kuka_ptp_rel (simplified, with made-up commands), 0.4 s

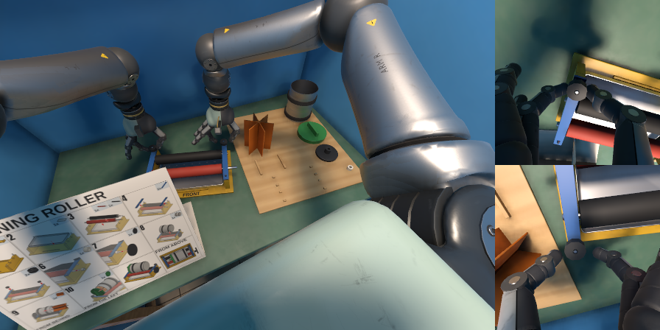R joints 111 26 -121 88 -67 21 83, 592 -168 920, 0 4 -100, 37 93 4, 40, tips 0 -30 145, 23 103 129, 0 28 147, -23 99 132. L joints 107 -3 -132 54 -67 36 -131, 672 77 918, 1 6 -100, -14 -99 -6, 19, tips 0 19 143, 23 -77 145, 0 -18 146, -23 -78 145. Torso joints 696. Base. Head -27 54. Camera 122 -34 1413, 53 -27 -81, -45 -89 0

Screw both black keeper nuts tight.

R: PTP_REL {A1 -0.05, A2 0.06, A3 0.24, A4 0.83, A5 -0.11, A6 -0.23, A7 -2.53}
R: GRIP(38.5)
R: SET_thumb({thumb_x 0.0, thumb_y 1.1, thumb_z 0.0})
R: SET_middle({middle_x 0.0, middle_y -1.6, middle_z 0.0})
L: PTP_REL {A1 -0.09, A2 0.02, A3 -0.01, A4 0.00, A5 0.07, A6 -0.07, A7 0.02}
L: GRIP(4.1)
SET_torso({t1 0.9})
